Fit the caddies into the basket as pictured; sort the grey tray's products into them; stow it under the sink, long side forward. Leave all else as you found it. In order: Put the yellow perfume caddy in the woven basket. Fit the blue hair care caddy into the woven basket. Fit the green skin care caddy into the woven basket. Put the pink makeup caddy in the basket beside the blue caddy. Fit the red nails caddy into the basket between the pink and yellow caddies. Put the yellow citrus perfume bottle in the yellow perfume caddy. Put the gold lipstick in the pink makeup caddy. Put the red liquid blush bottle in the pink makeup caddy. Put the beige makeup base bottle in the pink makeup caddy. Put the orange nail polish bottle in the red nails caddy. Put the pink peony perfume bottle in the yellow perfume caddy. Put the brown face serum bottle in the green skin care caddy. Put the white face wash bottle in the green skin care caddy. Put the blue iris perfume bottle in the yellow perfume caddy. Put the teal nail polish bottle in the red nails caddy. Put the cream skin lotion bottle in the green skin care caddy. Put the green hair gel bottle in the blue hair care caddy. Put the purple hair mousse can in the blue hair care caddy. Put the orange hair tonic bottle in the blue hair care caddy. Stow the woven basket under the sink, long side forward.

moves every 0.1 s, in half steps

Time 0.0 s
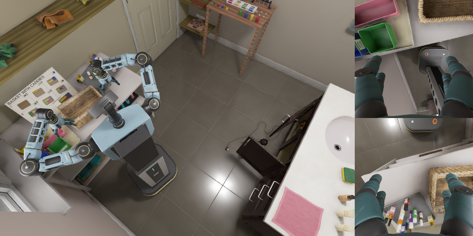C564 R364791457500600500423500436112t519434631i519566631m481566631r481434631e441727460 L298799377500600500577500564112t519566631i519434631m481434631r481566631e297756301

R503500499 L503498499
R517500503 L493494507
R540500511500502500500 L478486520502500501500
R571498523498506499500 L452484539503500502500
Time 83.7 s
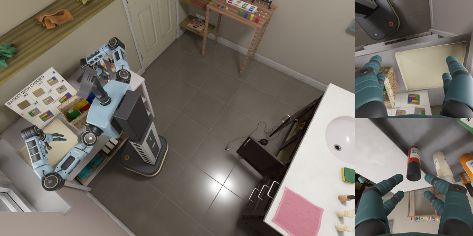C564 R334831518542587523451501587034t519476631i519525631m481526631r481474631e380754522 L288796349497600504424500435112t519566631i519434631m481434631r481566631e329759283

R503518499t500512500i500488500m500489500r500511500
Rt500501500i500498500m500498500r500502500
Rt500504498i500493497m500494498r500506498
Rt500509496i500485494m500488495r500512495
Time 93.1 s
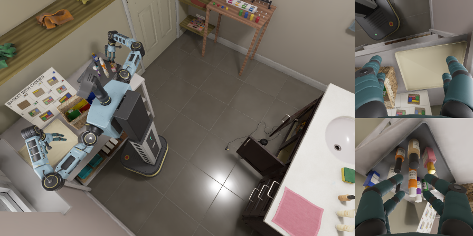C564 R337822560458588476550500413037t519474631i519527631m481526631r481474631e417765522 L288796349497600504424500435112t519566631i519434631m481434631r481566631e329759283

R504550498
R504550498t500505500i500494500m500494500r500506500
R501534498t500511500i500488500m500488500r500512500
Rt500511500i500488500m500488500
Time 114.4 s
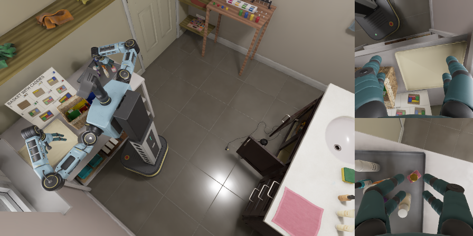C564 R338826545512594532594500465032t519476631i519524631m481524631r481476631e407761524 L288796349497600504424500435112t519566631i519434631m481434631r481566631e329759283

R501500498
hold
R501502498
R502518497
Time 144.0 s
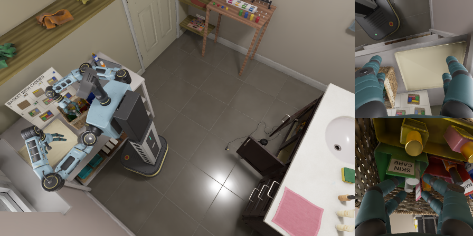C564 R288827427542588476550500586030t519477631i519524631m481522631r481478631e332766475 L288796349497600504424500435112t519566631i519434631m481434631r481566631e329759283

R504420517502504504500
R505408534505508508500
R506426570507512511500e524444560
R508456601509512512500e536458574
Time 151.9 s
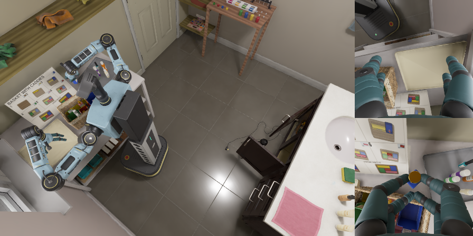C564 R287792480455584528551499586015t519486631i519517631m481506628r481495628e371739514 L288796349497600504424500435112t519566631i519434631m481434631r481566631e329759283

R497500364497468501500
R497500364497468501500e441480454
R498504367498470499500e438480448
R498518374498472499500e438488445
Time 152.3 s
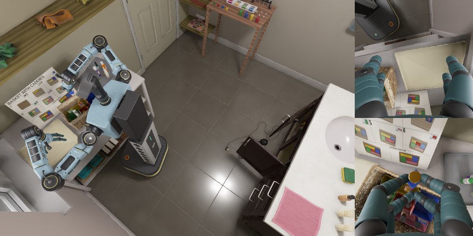C564 R286793456450585519535499594015t519486631i519517631m481506628r481495628e361735507 L288796349497600504424500435112t519566631i519434631m481434631r481566631e329759283

R499540387498474499500
R499574422497476501500
R502602459497480501500t500513495i500478490r500509495
R503604488497484501500
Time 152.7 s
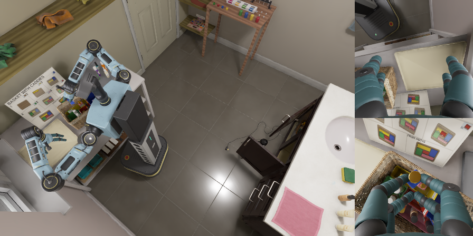C564 R285806443449585512522499598015t519486631i519517631m481506628r481495628e352738500 L288796348497600504424500435112t519566631i519434631m481434631r481566631e329759283

R506586499497488501500
R504552500
R504524500
hold
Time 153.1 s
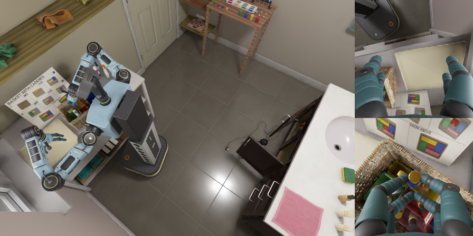C564 R286815443448585510518500598015t519486631i519517631m481506628r481495628e350744501 L288796349497600504424500435112t519566631i519434631m481434631r481566631e329759283

hold
hold
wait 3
R501498503
hold
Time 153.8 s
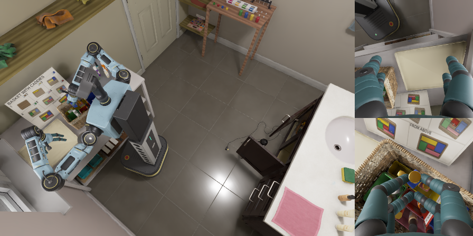C564 R285815443448585510518500598015t519486631i519517631m481506628r481495628e350744501 L288796348497600504424500435112t519566631i519434631m481434631r481566631e329759283

hold
hold
R504520500
R506542499e488514493
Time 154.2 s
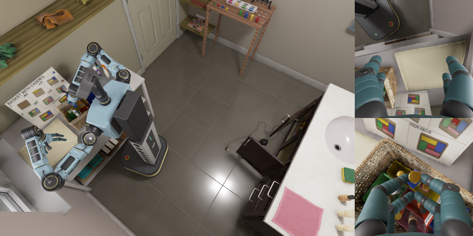C564 R285817443448585510518500598015t519486631i519517631m481506628r481495628e350744501 L288796348497600504424500435112t519566631i519434631m481434631r481566631e329759283

R506568499
R504580500
R504574500
R504556500t500510497i500483493m500493497r500507497
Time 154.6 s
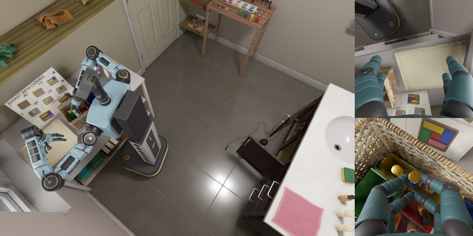C564 R286830443448585510518500598015t519486631i519517631m481506628r481495628e347750499 L288796349497600504424500435112t519566631i519434631m481434631r481566631e329759283

R504532500t500503499i500494498m500498499r500502499
Rt500499500i500501500m500501500r500499500
Rt500497500i500503500m500503500r500497500
R502500501t500495500i500505500m500505500r500495500
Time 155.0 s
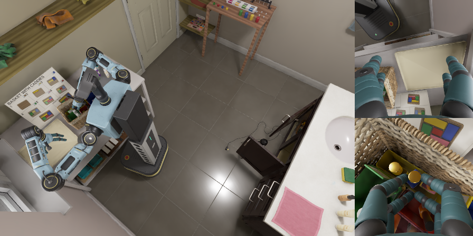C564 R286833443448585510518500598020t518483632i519520632m481509628r481493628e346752499 L288796348497600504424500435112t519566631i519434631m481434631r481566631e329759283

Rt500493500i500507500m500510502r500489502
Rt500495499i500503499m500510502r500488502
Rt500498499i500500499m500509502r500490502
hold
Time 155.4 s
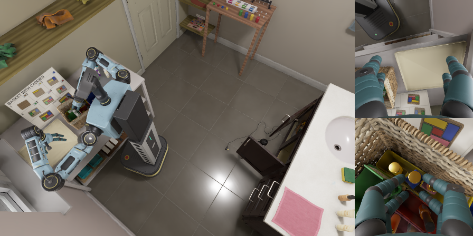C564 R286833443448585510518500598029t518478631i519523631m481519630r481481630e346753499 L288796349497600504424500435112t519566631i519434631m481434631r481566631e329759283

Rm500504501r500496501
Ri500499500
hold
hold
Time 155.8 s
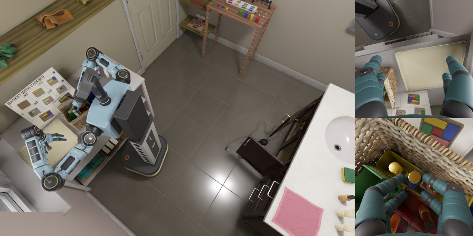C564 R286833443448585510518500598028t518478631i519522631m481521631r481479631e346753499 L288796349497600504424500435112t519566631i519434631m481434631r481566631e329759283

R503474502t500499500i500501500m500501500r500498500
R503446502500502500500
R503412511499512497500
R503394525498526492500e523442505
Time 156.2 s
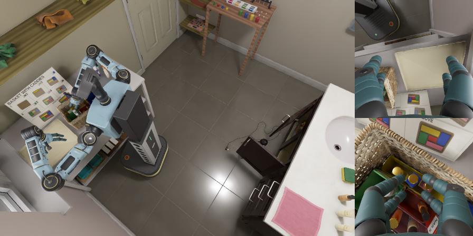C564 R286823444449585511522500598030t518477631i519523631m481522631r481477631e347749500 L288796349497600504424500435112t519566631i519434631m481434631r481566631e329759283

R505398557495544485500
R507416587493556481500
R509448614489566479500
R510472628486574477500
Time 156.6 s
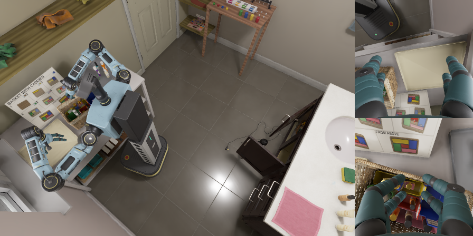C564 R287810460465591521553501585030t518477631i519523631m481522631r481477631e354742504 L288796348497600504424500435112t519566631i519434631m481434631r481566631e329759283

R510490636483580478500
R511496634480584478500
R511500631478586482500
R511500627476586485500e527514524
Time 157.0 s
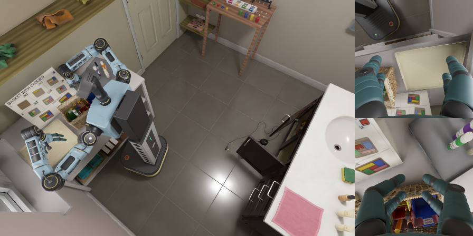C564 R289809483488597521588501548030t518477631i519523631m481522631r481477631e360744510 L288796349497600504424500435112t519566631i519434631m481434631r481566631e329759283

R510500624474586489500
R511498622472584492500
R511498622472584497500
R514500622472584499500
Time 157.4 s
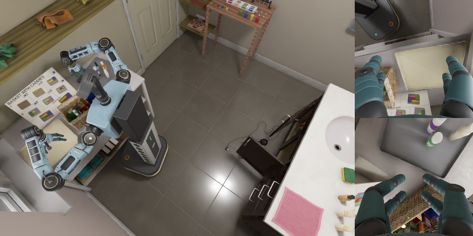C564 R291809504500600506600500497030t518477631i519523631m481522631r481477631e366748514 L288796349497600504424500435112t519566631i519434631m481434631r481566631e329759283

R513500623474584505500
R513500623474584508500
R514498626475584513500
R516500630476582516500
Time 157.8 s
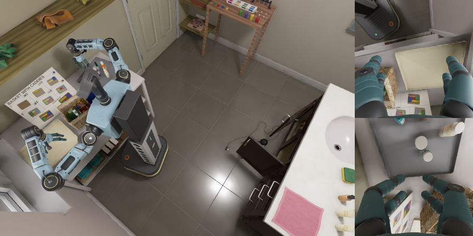C564 R293809526493599490585500447030t518477631i519523631m481522631r481477631e371752518 L288796349497600504424500435112t519566631i519434631m481434631r481566631e329759283

R517500633480580518500
R517506633482576517500
R514528622486570519500
R513556604491562518500e507530507
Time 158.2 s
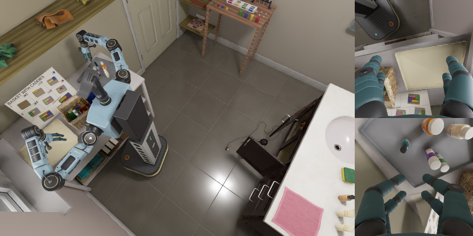C564 R295812549477596485552499415030t518477631i519523631m481522631r481477631e375756520 L288796349497600504424500435112t519566631i519434631m481434631r481566631e329759283

R511570570495548516500e512526507
R507568537498534511500
R504546512499518506500
hold
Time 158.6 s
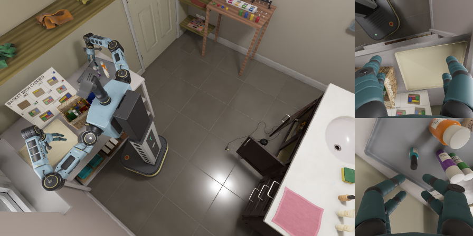C564 R296823556468594488534499406030t518477631i519523631m481522631r481477631e377760521 L288796349497600504424500435112t519566631i519434631m481434631r481566631e329759283

hold
R501500498502500501500
hold
hold
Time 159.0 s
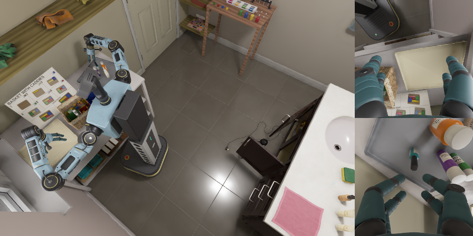C564 R296823556468594488534500406030t518477631i519523631m481522631r481477631e377761522 L288796349497600504424500435112t519566631i519434631m481434631r481566631e329759283

R499518497
R500536496
R500550496
R501548498t500505500i500495500m500495500r500505500
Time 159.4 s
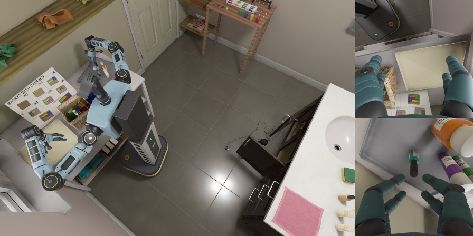C564 R296830556468594488534500406030t518477631i519523631m481522631r481477631e377763521 L288796349497600504424500435112t519566631i519434631m481434631r481566631e329759283

R501534498t500511500i500489500m500489500r500511500
Rt500511500i500489500m500489500r500511500
Rt500501500i500498500m500498500r500502500
Rt500504498i500492497m500492497r500508497
